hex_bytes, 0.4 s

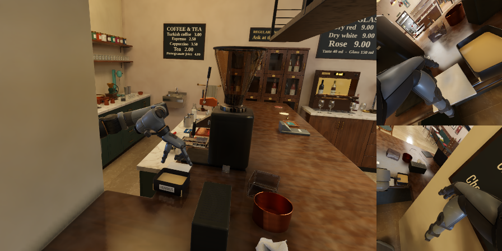R -471 7 871, 0 100 0, 53 0 -85, 96, tips 17 -13 122, 29 106 123, 6 107 125, -18 107 121. L -35 437 887, 5 100 0, -98 5 17, 77, tips 17 15 121, 30 -115 120, 6 -42 107, -12 -40 105. Camera 477, 1 29 96, 100 -4 0

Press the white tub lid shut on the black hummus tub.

8008008008008008000008008008008008008008008008008008008007FC8139198198077FF3848008008008008008008008008007F680D7ED
